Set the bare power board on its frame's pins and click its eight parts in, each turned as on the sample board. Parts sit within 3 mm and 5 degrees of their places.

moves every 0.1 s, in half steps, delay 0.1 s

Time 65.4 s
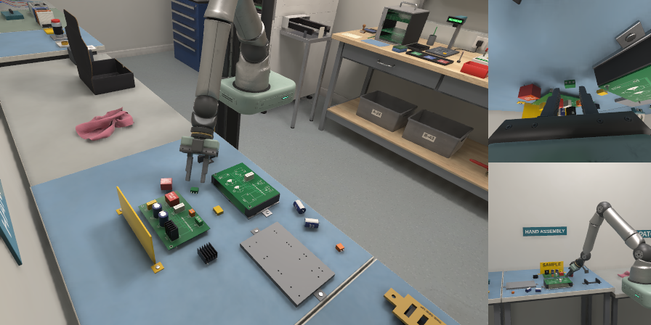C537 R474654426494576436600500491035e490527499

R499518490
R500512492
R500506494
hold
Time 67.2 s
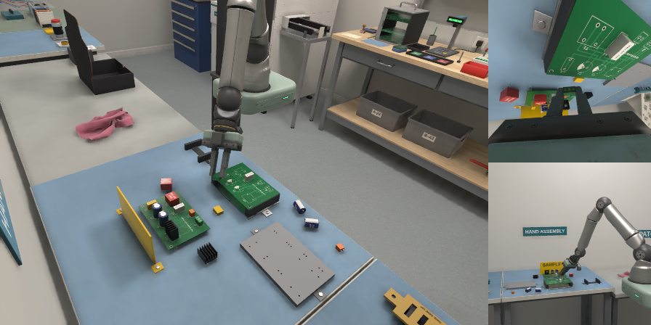C537 R493643423493577437591479464021e503519503

R586488495543522450500
R566492496550512453500
R552496497550506457500
R542498498550500461500e456548464
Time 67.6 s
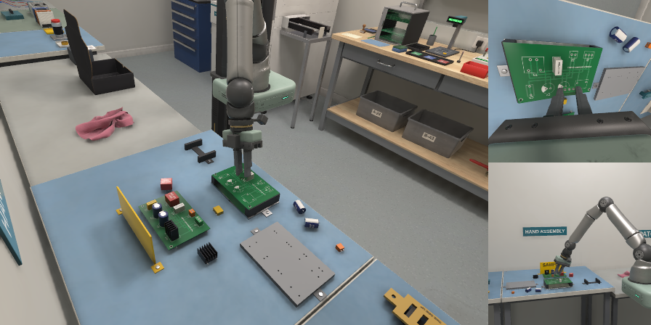C537 R511640422514592465573466441021e498519505

R534500498552498463500e469560454
R532502496552498467500e475572443
R530504498552496469500
R532506500554496471500
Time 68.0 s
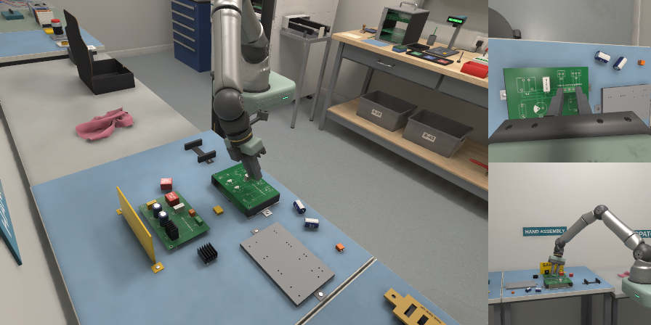C537 R518640421536593497566472430021e490531495

R532508500555496473500
R532512498553496475500
R530514500549496477500
R522520503537496484500
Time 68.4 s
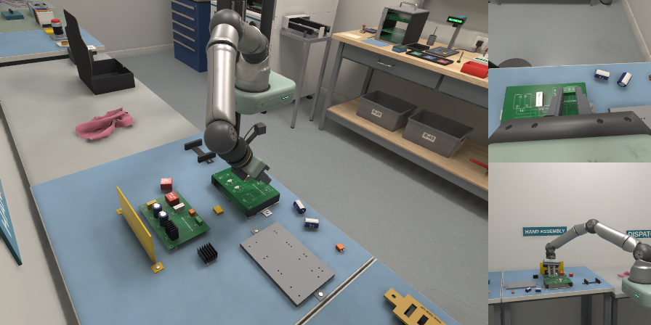C537 R526642421555574538563492423021e490554481

R514524503524498493500
R508516502512498497500
hold
R500500500500500500500
